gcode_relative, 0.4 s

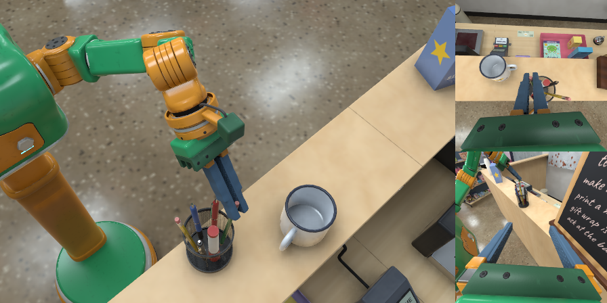R 323 -207 207, 48 77 -42, 79 -59 -18, 80. L 511 211 171, 60 -4 -80, 8 -99 11, 6. Camera 679 31 753, -37 35 -86, 66 75 2

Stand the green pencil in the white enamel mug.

T1 G91 G1 X0.0 Y-0.4 Z0.0
T2 G91 G1 X-11.4 Y-3.5 Z79.4 A3.1 B-4.9 C0.4 S0.0
